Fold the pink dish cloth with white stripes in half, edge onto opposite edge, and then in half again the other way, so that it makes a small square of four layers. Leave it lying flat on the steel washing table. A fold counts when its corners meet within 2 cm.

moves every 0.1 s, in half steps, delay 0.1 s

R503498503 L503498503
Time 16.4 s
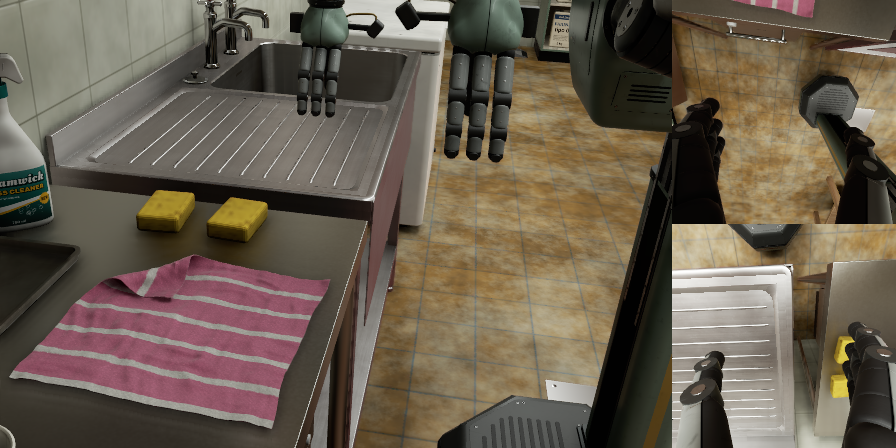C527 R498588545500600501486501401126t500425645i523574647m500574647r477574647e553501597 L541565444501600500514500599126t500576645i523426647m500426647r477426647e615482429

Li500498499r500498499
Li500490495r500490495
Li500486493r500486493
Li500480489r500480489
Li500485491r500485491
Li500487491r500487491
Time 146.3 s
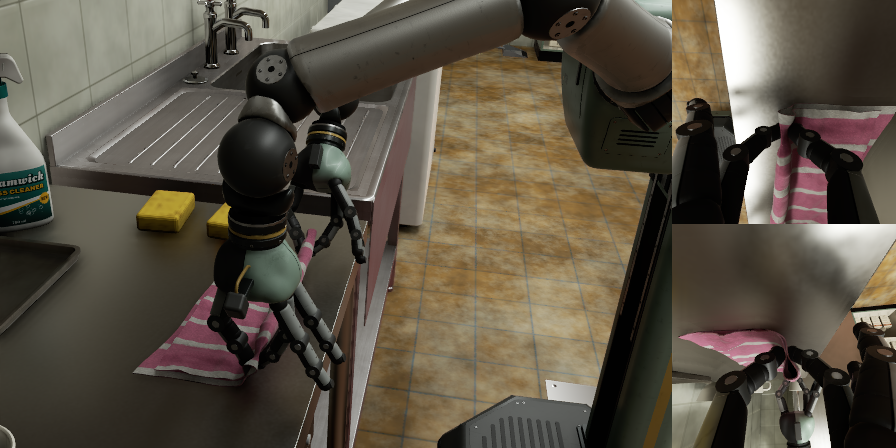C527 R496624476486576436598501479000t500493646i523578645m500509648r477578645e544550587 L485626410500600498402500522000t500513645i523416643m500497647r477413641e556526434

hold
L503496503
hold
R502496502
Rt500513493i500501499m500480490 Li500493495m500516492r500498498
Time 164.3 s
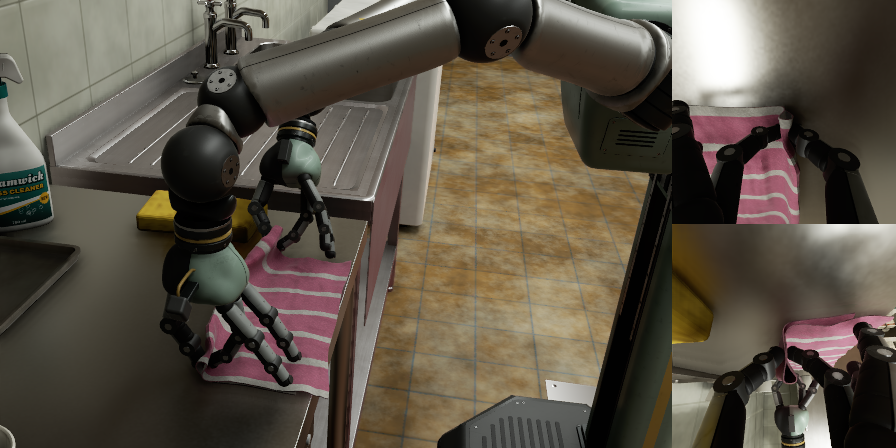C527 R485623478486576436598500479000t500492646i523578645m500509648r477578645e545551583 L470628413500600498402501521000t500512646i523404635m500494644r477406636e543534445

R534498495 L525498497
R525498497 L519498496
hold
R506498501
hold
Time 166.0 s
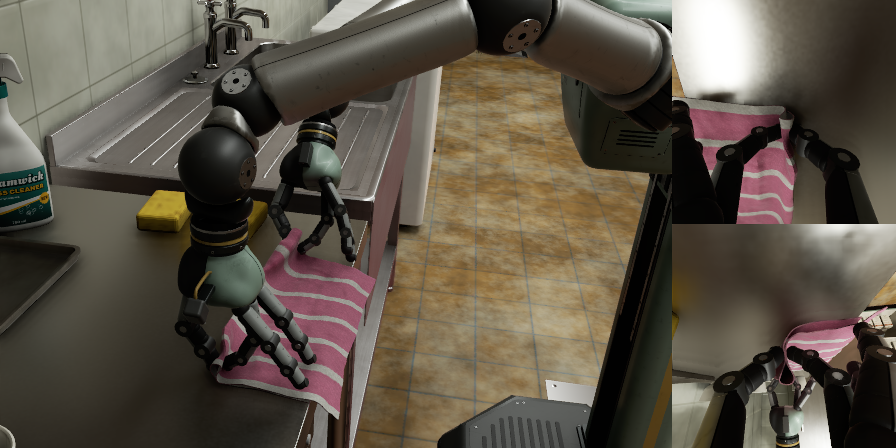C527 R491623477486576436598500479000t500492646i523578645m500509648r477578645e544550586 L474628412500600498402501521000t500512646i523404635m500494644r477406636e546531442

Re496546501 Le491516502
Re497546497
Re500544492
Re500542490
Re503544486
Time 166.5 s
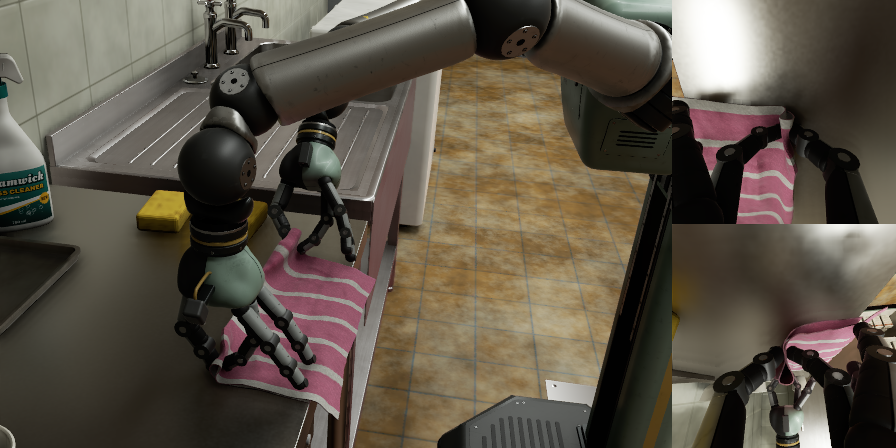C527 R491623477486575436598500479000t500492646i523578645m500509648r477578645e543562587 L474628412500600498402501521000t500512646i523404635m500494644r477406636e546533442

Re505542485
R503500503e508544483
Re508540481
Re509534479
Re511534478
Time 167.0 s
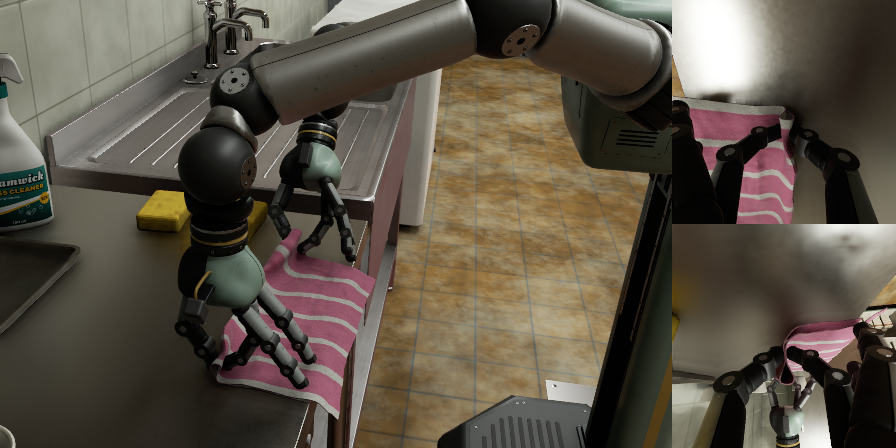C527 R491623477486575436598500479000t500492646i523578645m500509648r477578645e545573584 L474628412500600498402501521000t500512646i523404635m500494644r477406636e545532442

Rt500512494i500501499m500482491r500502499 Lt500502499i500494494m500492503r500492494
Rt500499497i500510494m500496496r500510495 Lt500507499m500487503
Rt500483499i500518489m500514499r500519489 Lt500512499i500494495m500482503r500493494
Rt500476499m500521499r500518489 Lt500512500m500486501
Rt500477500i500513491m500522501r500513491 Lt500512500m500489500
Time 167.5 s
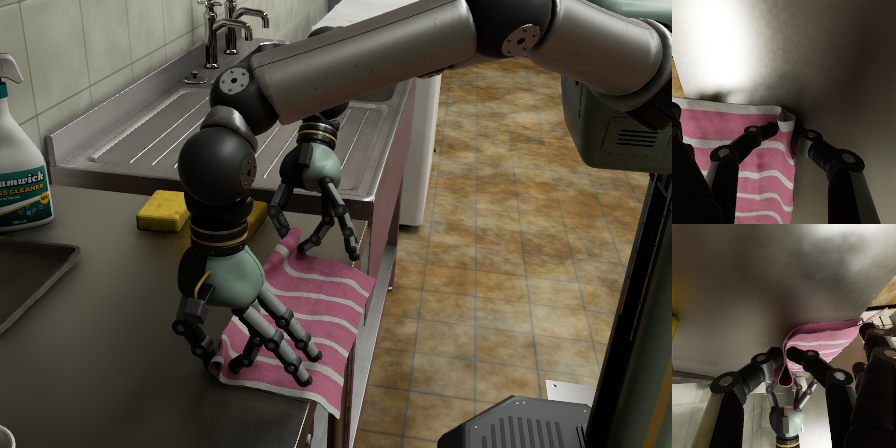C527 R491623477486575436598500479004t500489645i523586641m500510646r477587641e546576583 L474628412500600498402501521016t500517645i523398630m500483647r477399631e545532442

Rt500486500i500509493m500513500r500509493 Lt500511500m500491499
Rt500494500i500507494m500505500r500506495 Lt500509500m500493499
Ri500505496
hold
hold
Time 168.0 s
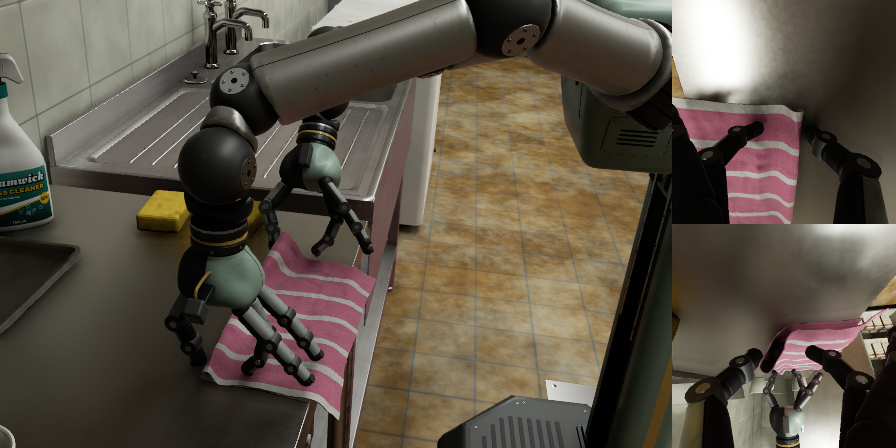C527 R491623477486575436598500479045t500468645i523603629m500531647r477602629e546576583 L474628412500600498402501521045t500532645i523397629m500469646r477398629e545532442

hold
L502496502
R503496503 L502494502
R503494503 L503494503
R503488503 L506488501
R504474501 L504474501
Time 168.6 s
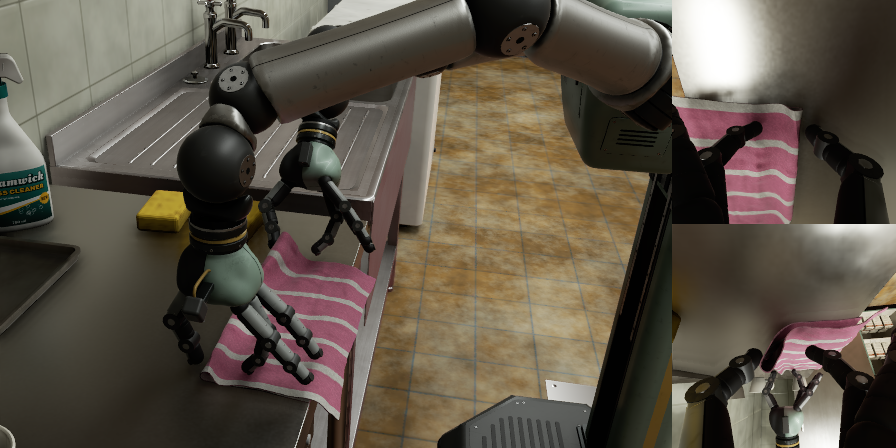C527 R491622477486575436598500479045t500468645i523603629m500531647r477603629e545575583 L474627412500600498402501521046t500532645i523397629m500469646r477398629e546532442

R506460501500500502500 L506458501
R510448500501500504500 L512446501501500504500
R519454498502500509500 L526450496502500511500
R536474496504500517500 L544468487502498517500
R545496492507500524500 L557486484505498524500
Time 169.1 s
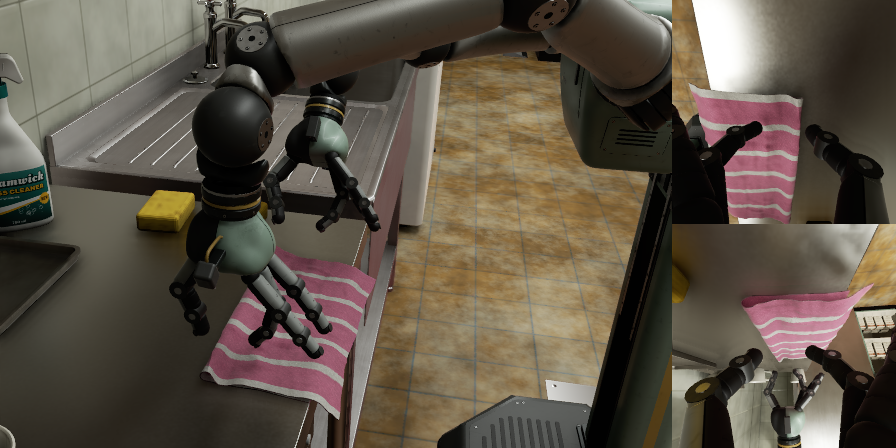C527 R495612477480575437597508479045t500467645i523603629m500531647r477603629e544572586 L478616411493600499402493521046t500532645i523397629m500469646r477398629e556523435

R547506490506500526500 L561496485506500528500e617516399
R547510492506500526500 L556500486506500528500e615540407
R538508494505500522500 L545502490505500522500e591544432
R527504498503500515500 L534498495503500515500e564540455
R523506499503500513500 L530498496501500513500e555542463
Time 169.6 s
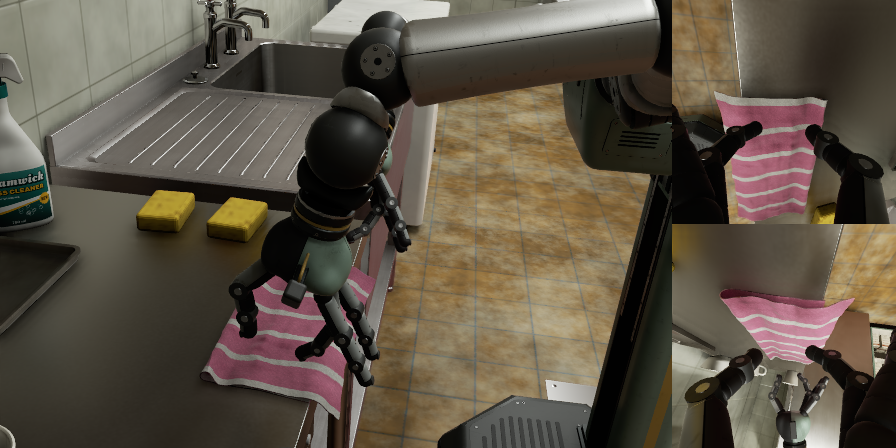C527 R505614474465573441594528480045t500467645i523603629m500531647r477603629e544577589 L490617408472596504406472520046t500532645i523397629m500469646r477398629e582529415

R523504499503500513500 L530500494501500513500e554536471
R526504496503500513500 L532500493503500513500e552530477
R526504496503500513500 L532498493503500513500e553518483
R528504496503500513500 L532500495503500513500e553500491
R527504498503500513500 L534502493503498513500e553482500
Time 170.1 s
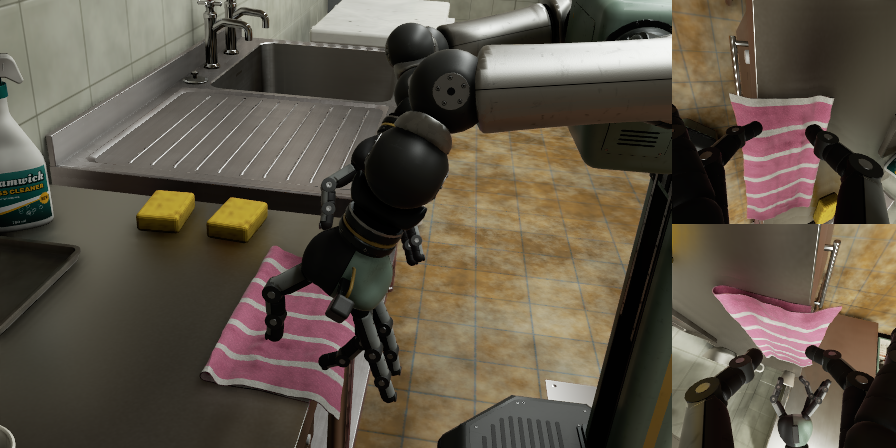C527 R511616473455569444589542481045t500467645i523603629m500531647r477603629e545579589 L498618406460591507411459520046t500532645i523397629m500469646r477398629e602537407

R525504497503500513500 L534502495503500513500e552474504
R530506496504500517500 L539504492502500517500e556468508
R538514494506500526500e508516483 L550510489504500526500e571468512
R541524493508500530500e510524482 L552520489508500530500
R530536494507500532500 L538534494509500533500
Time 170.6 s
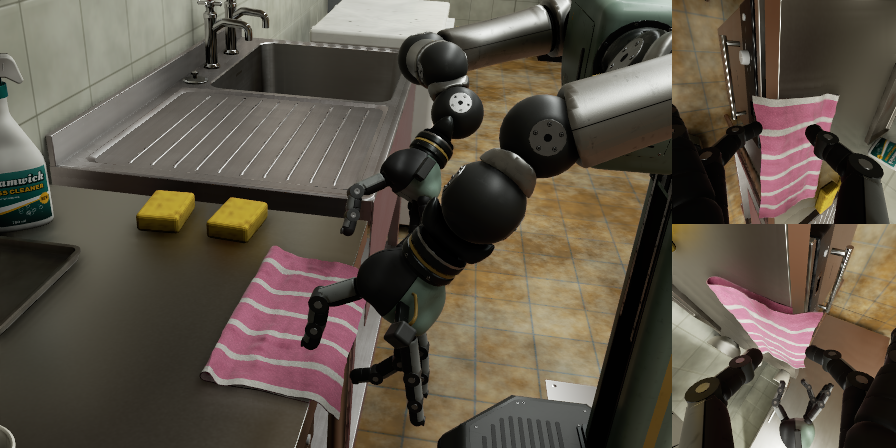C527 R519619471442561447578560483045t500467645i523603629m500531647r477603629e546582586 L508621404442581511421441517046t500532645i523397629m500469646r477398629e620529409

R517546498507500532500 L521544497509500533500
R508546500506500528500 L511546498506500528500
R506536501505500522500 L506538501505500524500
R503524503503500515500 L506526501504500517500
R505514503502500511500 L506514501502500511500
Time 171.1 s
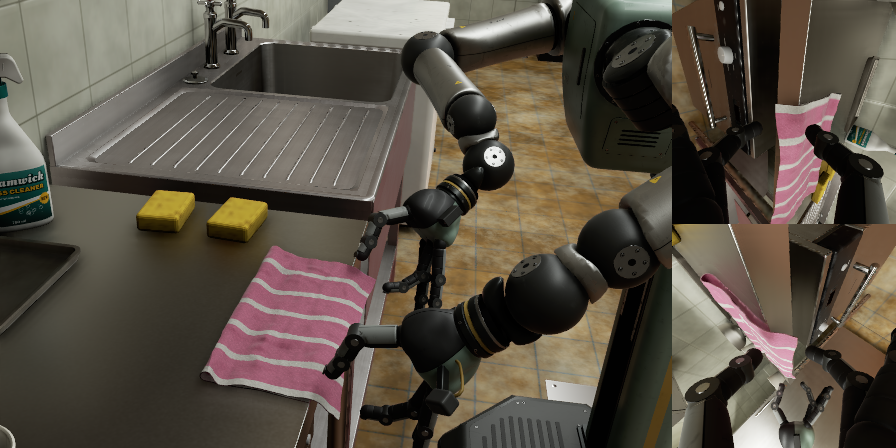C527 R521630471429549450562577487045t500467645i523603629m500531647r477603629e546579583 L511631403425564515437423513046t500532645i523397629m500469646r477398629e625537408

hold
hold
R500498502
hold
hold
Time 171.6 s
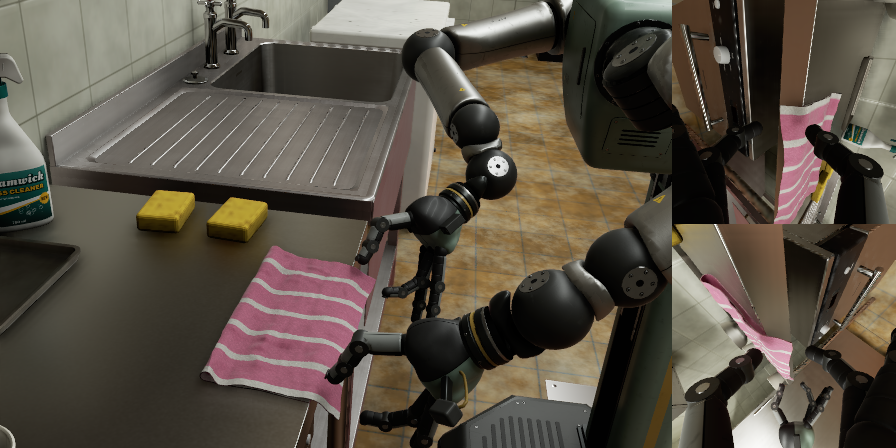C527 R521631471428547450560579487045t500467645i523603629m500531647r477603629e546578583 L511632403424563515439422513046t500532645i523397629m500469646r477398629e625537407

hold
L502498500
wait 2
R496498501 L489502502
R487498503 L478506505
R478498505 L470506508
R472498506 L467502509
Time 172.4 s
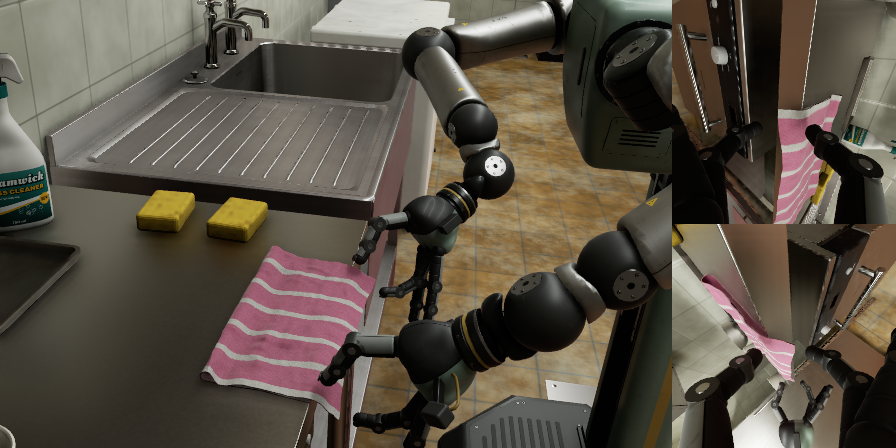C527 R519631471428548450561579487045t500467645i523603629m500531647r477603629e546577583 L508634404424563515439422513046t500532645i523397629m500469646r477398629e622540406

R474498506 L474498506
R482496506 L482496506
R493496505
hold
hold
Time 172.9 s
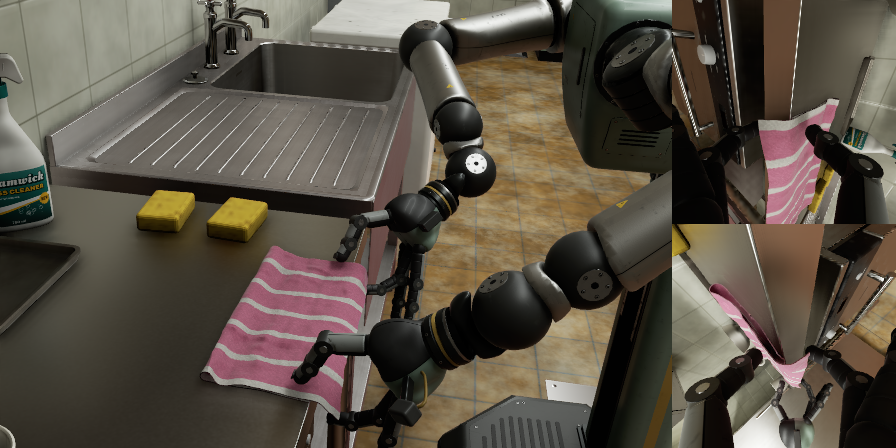C527 R514631472428548450561579487045t500467645i523603629m500531647r477603629e545575585 L502634405424563515439422513046t500532645i523397629m500469646r477398629e619542405

hold
hold
R502502502t500498500m500502500
R502504502t500497500m500503500
R500506502
R500504502
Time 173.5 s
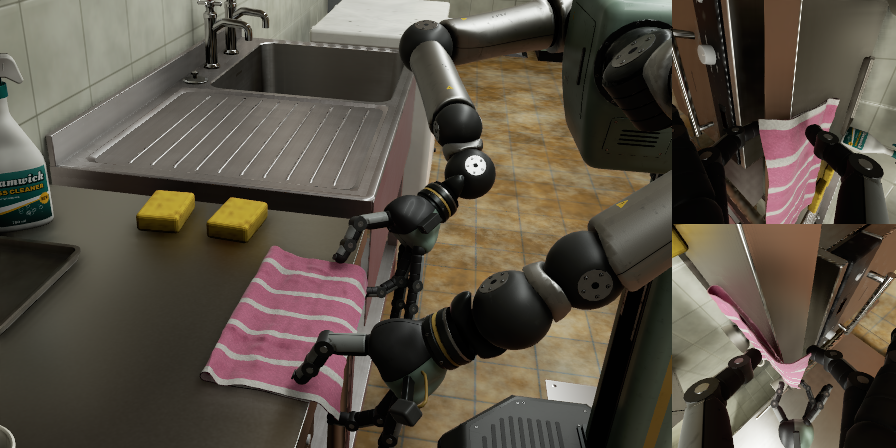C527 R513632472428548450561579487049t500466645i523603629m500533647r477603629e545575584 L502634405424563515439422513046t500532645i523397629m500469646r477398629e619542405

R502502502
hold
hold
hold
R510498500t500497500m500503500
R516498500
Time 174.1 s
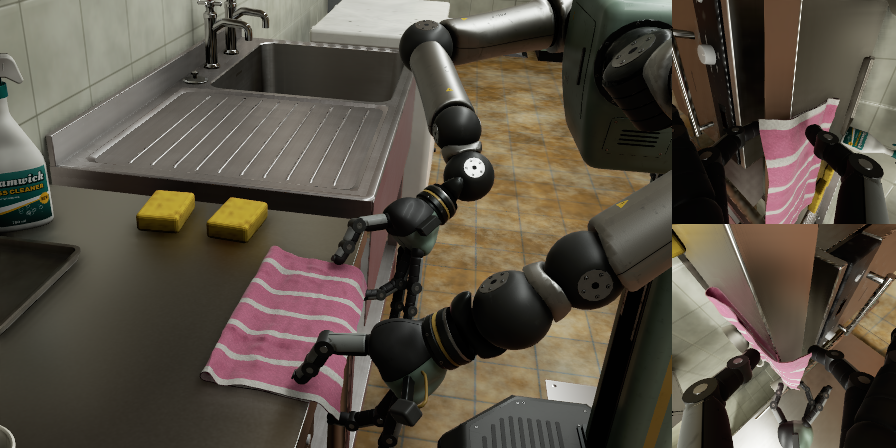C527 R513632472428548450560579487051t500465645i523603629m500533646r477603629e545575584 L502634405424563515439422513046t500532645i523397629m500469646r477398629e619542405

R519498498
R515500497
R504500501
R490500506
R482498506
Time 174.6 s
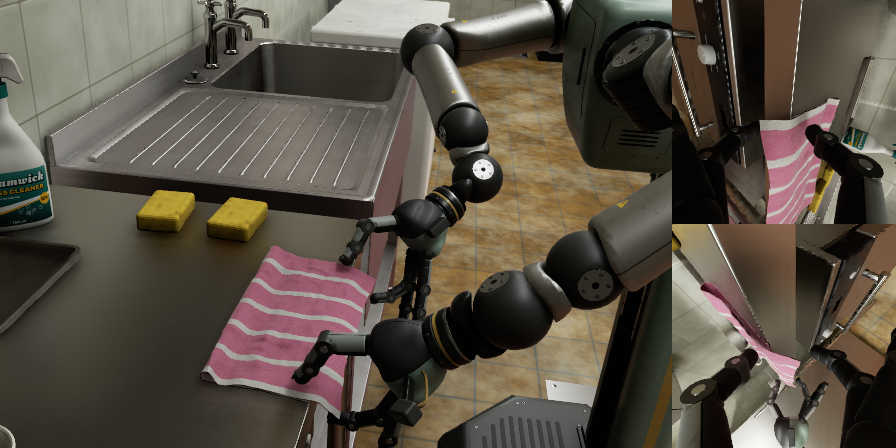C527 R516633472428548450561579487056t500462645i523603629m500536646r477603629e545576584 L502634405424563515439422513046t500532645i523397629m500469646r477398629e619542405

R482496506
R491496504
hold
hold
R502496502t500504500m500497500 L502496500t500496500m500503500
R502494502t500505500m500495500 L502494500t500495500m500505500
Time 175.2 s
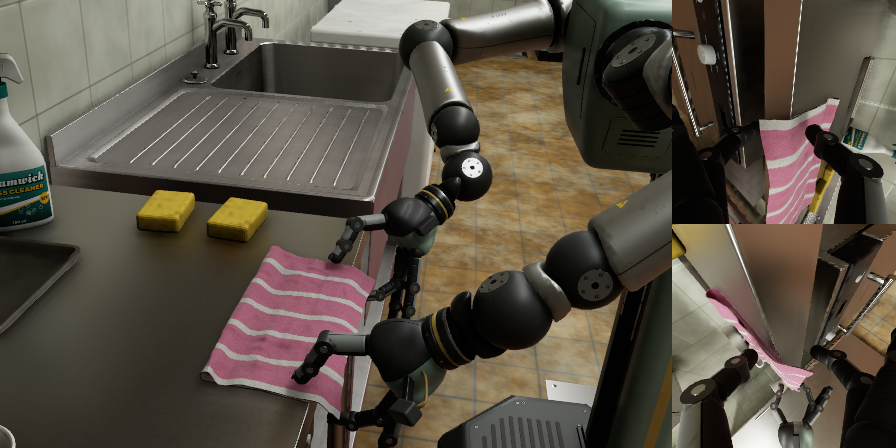C527 R513633472428548450561579487056t500462645i523603629m500536646r477603629e545575585 L502634405424563515439422513046t500532645i523397629m500469646r477398629e619542405

R503490503t500505500 L504492501t500495500
R506488501t500505500m500495500 L505490503t500495500m500505500
R506486501t500505500m500495500 L506486501t500495500m500504500
R506482499t500505500m500495500 L506486499t500495500m500504500
R506482499t500505500m500495500 L506486499t500495500m500504500
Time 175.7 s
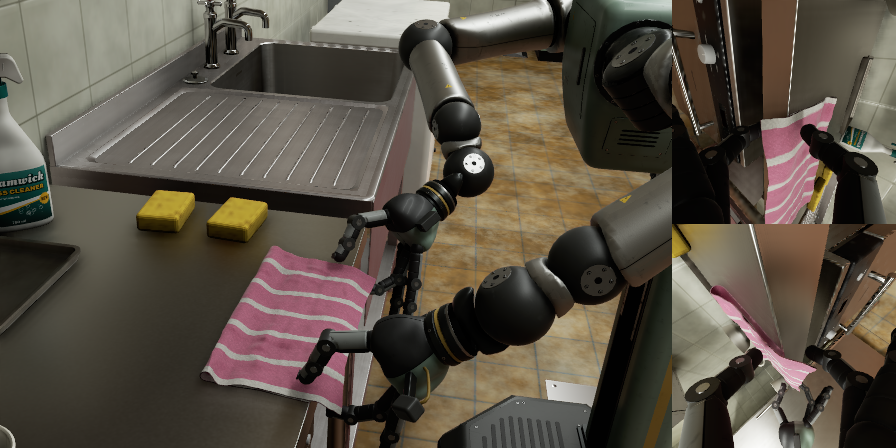C527 R513630472428548450561579487044t500468645i523603629m500530647r477603629e545575585 L503632405424563515439422513033t500526645i523397629m500475646r477398629e620541406

R508484500t500505500m500495500 L506486501t500495500m500504500
R508484500t500506500m500495500 L508486502t500495500m500504500
R508486502t500506500m500495500 L508488500t500495500m500504500
R508488502t500506500m500495500 L508490500t500495500m500504500
R508492500t500506500m500495500 L508494500t500495500m500504500
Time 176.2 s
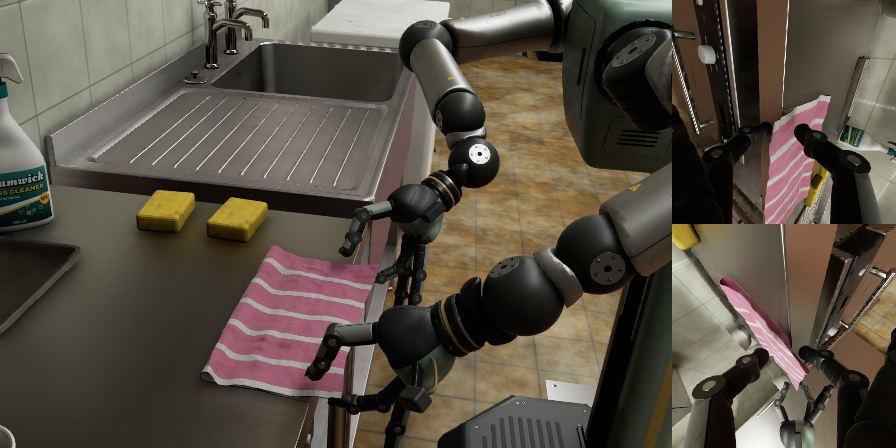C527 R515626472428548450561579487028t500476645i523603629m500522647r477603629e545575585 L504629404424563515439422513020t500519645i523397629m500481646r477398629e622538407

R508496500t500506500m500495500 L508498502t500495500m500504500
R508500500t500505500m500495500 L506500501t500495500m500504500
R506504501t500505500m500495500 L506502501t500495500m500504500
R506504501t500505500m500495500 Lt500495500m500504500
R506502501t500505500m500495500 Lt500495500m500505500
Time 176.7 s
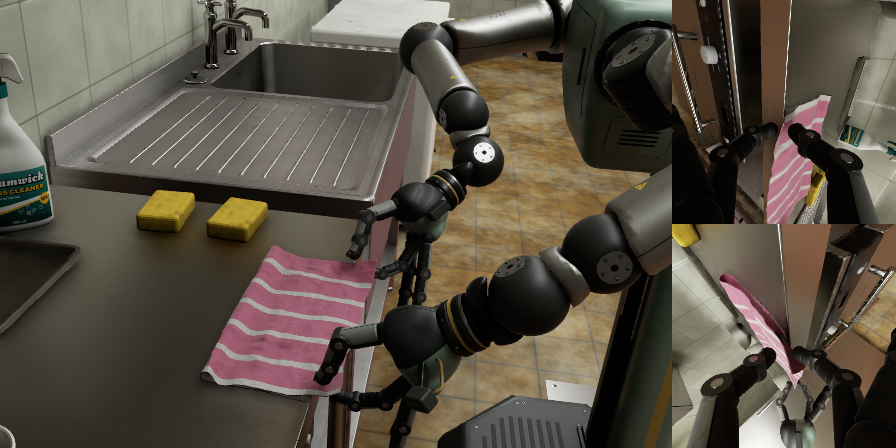C527 R516626472428548450561579487013t500484645i523603629m500515647r477603629e545576585 L506630404424563515439422513008t500512645i523397629m500487646r477398629e623538407

R506502501t500505500m500495500 Lt500495500m500505500
R506502501t500505500m500495500 Lt500495500m500505500
R506502501t500505500m500495500 Lt500495500m500505500
Rt500505500m500495500 Lt500494500m500506500
Rt500505500m500495500 Lt500493499m500507499
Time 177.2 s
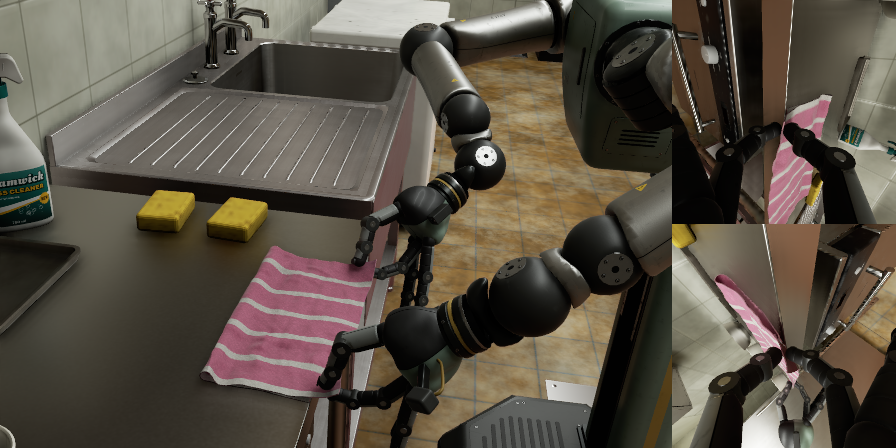C527 R517627472428548450561579487001t500490645i523603629m500509647r477603629e545576584 L505629404424563515439422513000t500508646i523397629m500490647r477398629e623538407

Rt500506499m500494499 Lt500493497i500501501m500509496r500501501
Rt500507499m500492499 Lt500488494i500504503m500517492r500503503
Rt500506497i500499501m500492496r500499501 Lt500485492i500507506m500522489r500505505
Rt500511495i500495504m500485493r500495504 Li500506505r500506505
R500496502t500515492i500494505m500479489r500494505 L502496502i500506505r500506505
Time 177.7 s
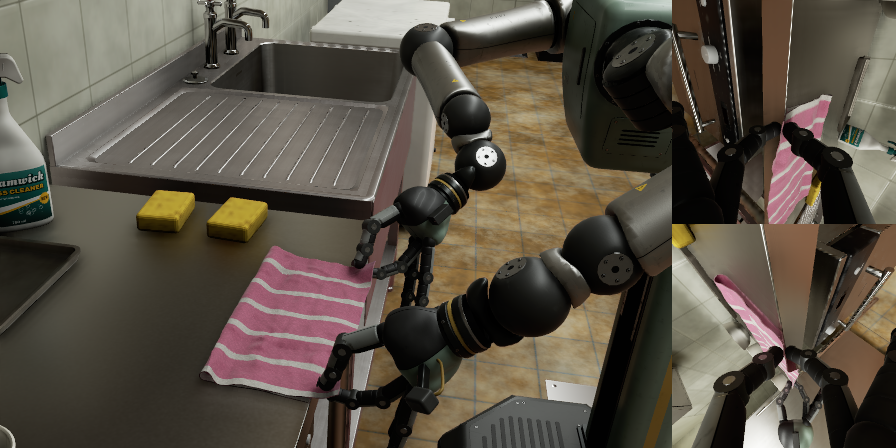C527 R517628472428548450561579487000t500491646i523602630m500508648r477601630e545576584 L505629404424563515439422513000t500507646i523403634m500490648r477402633e623538407

R491482504498500498500t500515493i500494505r500494505 L493482503498500498500i500506505r500506505
R480466506499500494500i500494505r500494505 L485464505499500494500i500507505r500507505
R467452511498500491500i500494505r500494505 L475450509498500491500e494498501
R458444513496500489500i500493505r500493505 L465442511496500489500r500505503
R452444512497500485500i500493504r500493504e493478513 L454442512495500485500r500505503
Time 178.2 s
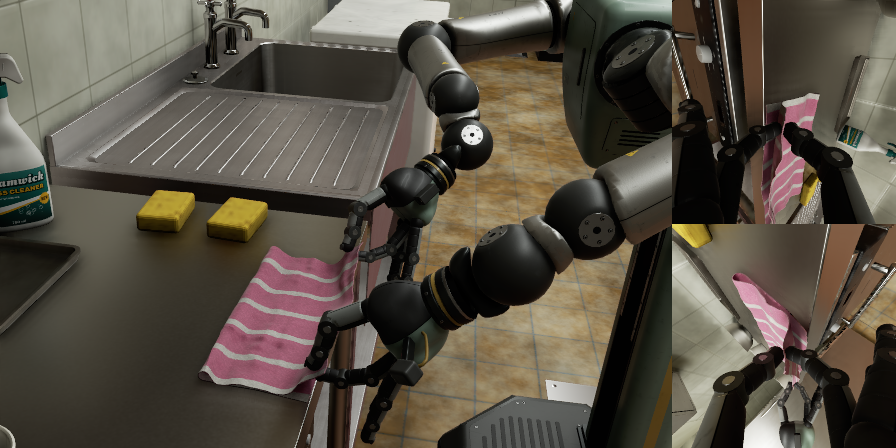C527 R510618473431551449566574486000t500491646i523593637m500508648r477592638e544575588 L499620406428567514434426514000t500507646i523413641m500490648r477411640e621537407

R450448513496500483500i500493504r500495503 L450446513496500483500r500505503
R450452513494500480500i500493504r500494503 L448452513496500481500r500505503
R452458512494500480500i500493504r500493504 L450458511495500478500r500504502
R469478509496500483500i500493503 L470476508494498480500
R493500505497500485500r500495503 L493500503495498485500r500502501e458538495
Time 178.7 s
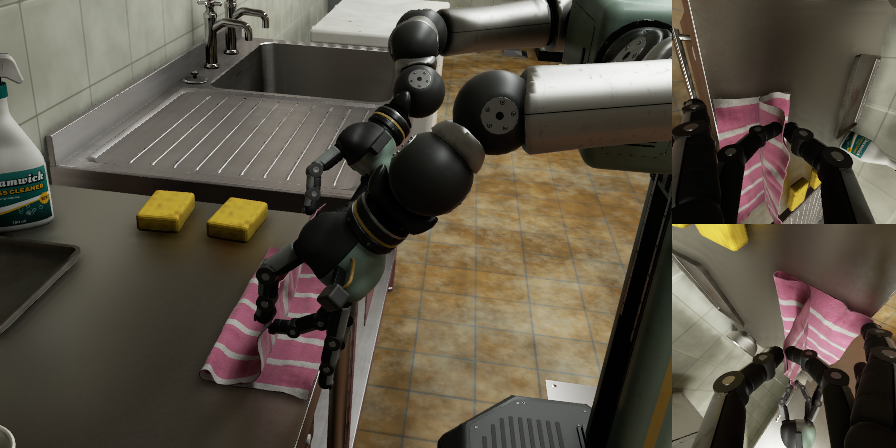C527 R497608476441561447578561483000t500491646i523582643m500508648r477582643e543570591 L487610408441580511422440517000t500507646i523414642m500490648r477417643e605542405

R519524498497500487500i500496502 L518522500497500487500r500503501
R536544494497500487500 L536540496497500487500
R536554494498500489500 L536552494496500489500
R528554496498500491500 L528554496498500491500r500503501
R516544500498500491500r500500499 L519544498498500491500r500502501
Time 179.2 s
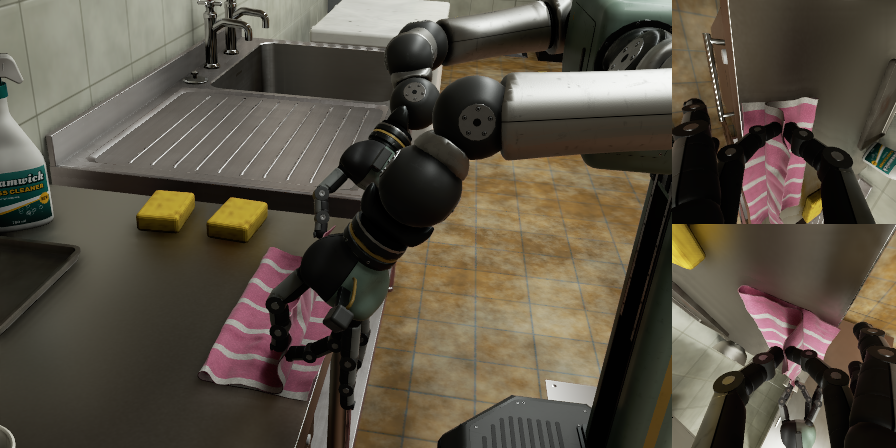C527 R504619474448566445584551482000t500491646i523578645m500508648r477580645e544577590 L493621407451587509415450518000t500507646i523414642m500490648r477421644e604544405

R510532502499500494500 L510530500
R506514501 L506514501498500498500
Rr500499501
hold
Rr500498501
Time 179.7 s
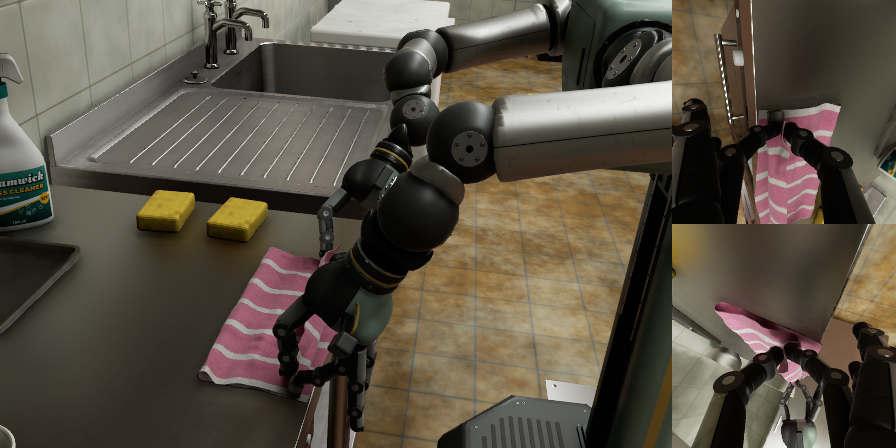C527 R505624474450567445586548482000t500491646i523578645m500508648r477579645e545580591 L495626406453588508414453519000t500507646i523414642m500490648r477422645e603545405

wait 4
R502498500
hold
hold
hold
R499478504 L497478503
R495460505498500500500 L491458504
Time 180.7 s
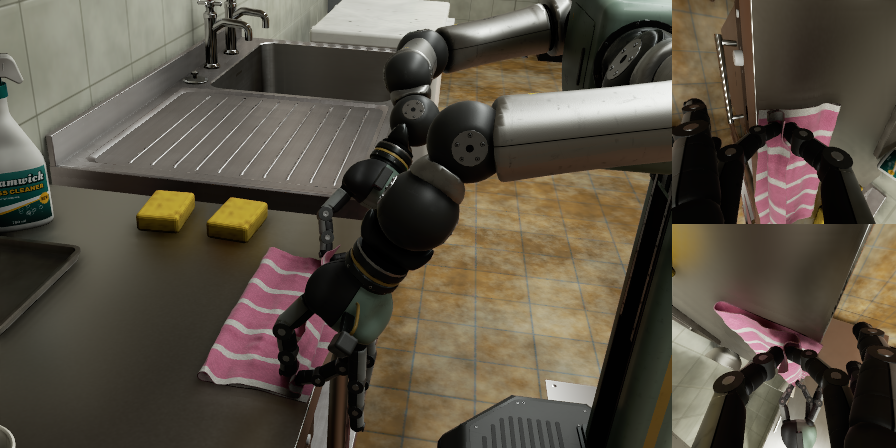C527 R505624474450567445586549482000t500491646i523578645m500508648r477577645e545580590 L495626406453588508414453519000t500507646i523414642m500490648r477422645e603545405

R485446505498500498500 L480446508500500498500
R475444509499500496500 L470442508499500496500e449576497
R476454507499500496500 L482456496499496496500e457558501
R485474505 L498478489e487494503
R493482503 L498484500e494444509
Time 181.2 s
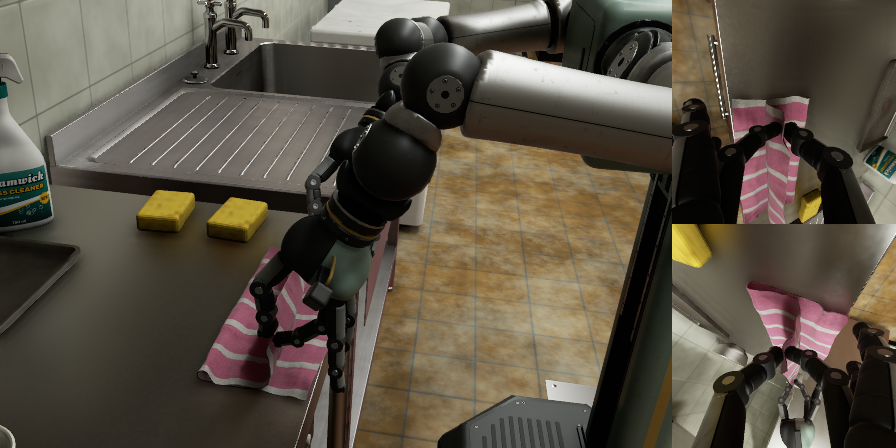C527 R499612475452568445587546482000t500491646i523578645m500508648r477577645e544573590 L489613407455589508413455518000t500507646i523414642m500490648r477422645e595554405

R495486505500500500500 L487484520498504500500e482436514
R492488506498500498500 L485486523498504498500
R490488506 L487488513500502498500
R491488504500500498500 L490488506500502498500
R493486503500500498500 L493488505
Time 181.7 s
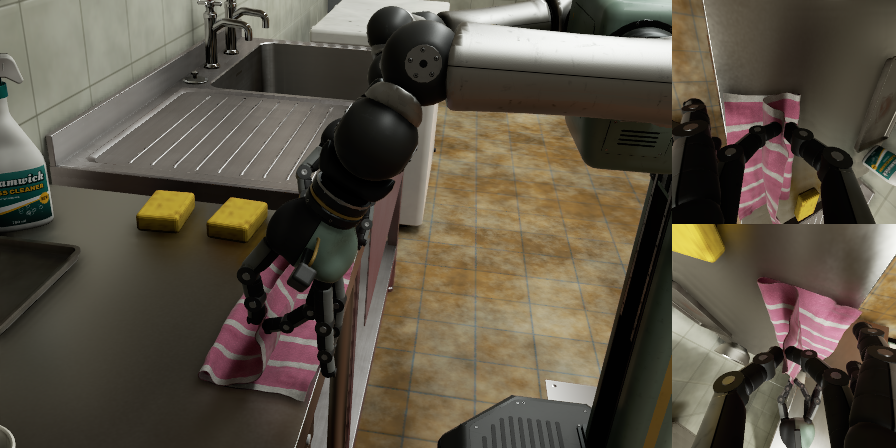C527 R496608476453569444588544481000t500491646i523578645m500508648r477577645e543571590 L485610408457590507412457519000t500507646i523414642m500490648r477422645e591539408

R493486503 L495488505
R493488505 L493486505500500500500
R488484506498500498500 L488484506498500498500
R469470509497500493500 L471470510497500493500
R449456515498500491500 L451458516498500489500
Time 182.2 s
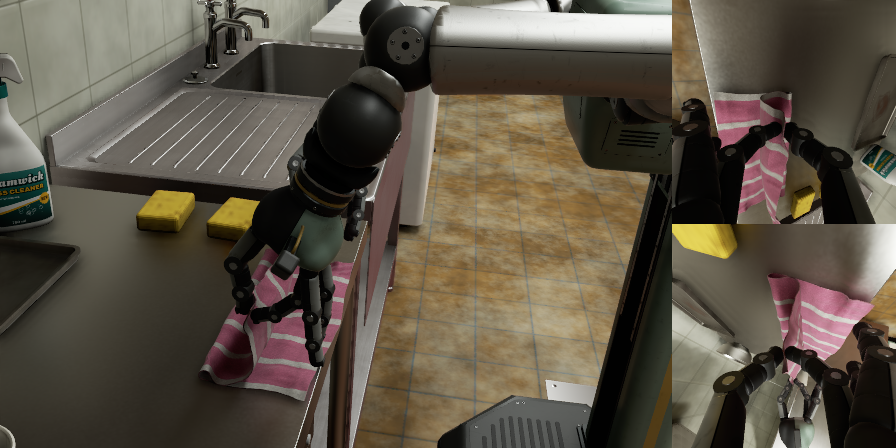C527 R493605476455570444589542481000t500491646i523578645m500508648r477577645e543567589 L482607409459591507411459519000t500507646i523414642m500490648r477422645e584531413

R441458517496500489500 L440460519499500487500
R443466516497502487500 L442468520497502487500
R459482511497500487500 L458484513496500489500
R476494507498500489500 L474496508498500491500
R491500504 L489502504
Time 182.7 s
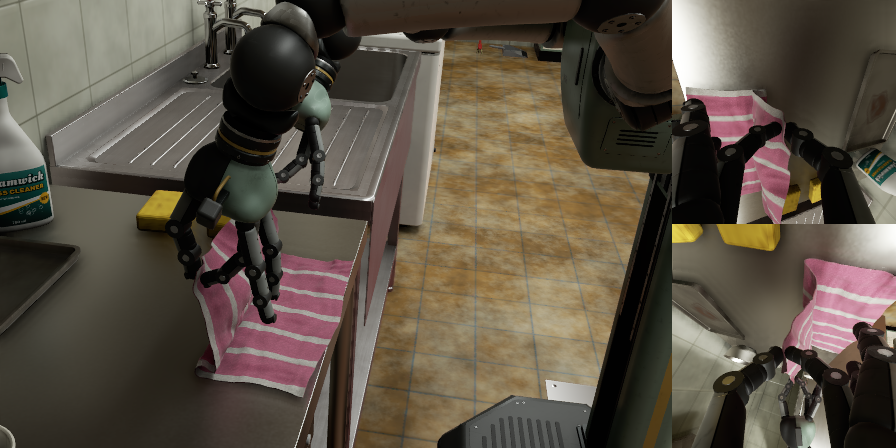C527 R479597479463573442593532480000t500491646i523578645m500508648r477577645e544559584 L468599412469595505407469520000t500507646i523414642m500490648r477422645e566521428

hold
R503498503 L506496501500500500500
hold
R503498505498500500500
hold
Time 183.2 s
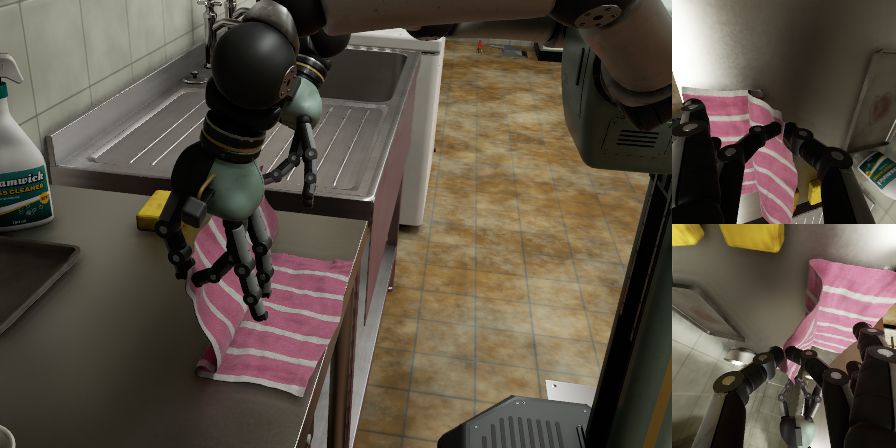C527 R477597480464573442593530480000t500491646i523578645m500508648r477577645e545559582 L466599413471596505407471520000t500507646i523414642m500490648r477422645e562521431

hold
R504498501
hold
hold
L505496503
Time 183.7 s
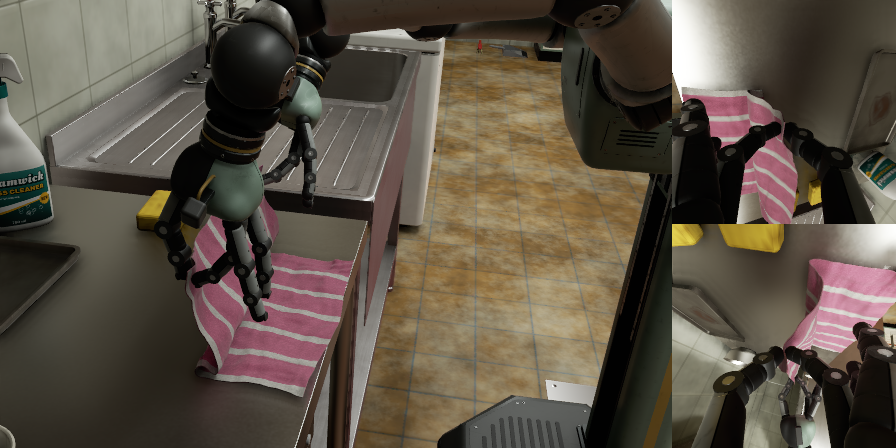C527 R477598480464573442593530480000t500491646i523578645m500508648r477577645e545559582 L466599412471596505407471520000t500507646i523413642m500490648r477422645e562521431

hold
hold
L504498501
hold
R508490502 L506490501498500498500
R514476501 L514474501499500496500
